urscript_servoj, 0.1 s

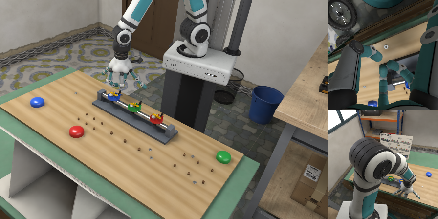R joints 45 14 136 1 30 -43, 318 -253 61, 1 0 -100, 100 -4 1, 17, tips 0 -17 133, 111 -36 131, 10 13 133, -9 13 132, -112 -36 130. Torso joints 602. Base. Camera 1397 268 812, -78 -21 -58, -34 93 12
servoj([0.7804, 0.2429, 2.3684, 0.0114, 0.5278, -0.7493])
rq_move(228)
set_thumb([0.000, -0.017, 0.133])
set_index([0.111, -0.036, 0.131])
set_middle([0.010, 0.013, 0.133])
set_ring([-0.009, 0.013, 0.132])
set_little([-0.112, -0.036, 0.130])
set_torso([0.602])
set_base([0.000, 0.000, 0.0000])

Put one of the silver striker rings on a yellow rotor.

servoj([0.7787, 0.2709, 2.3698, 0.0005, 0.4974, -0.7369])
set_thumb([0.000, -0.016, 0.132])
set_index([0.113, -0.037, 0.129])
set_ring([-0.010, 0.013, 0.133])
set_little([-0.113, -0.036, 0.129])
set_base([0.000, 0.000, -0.0002])
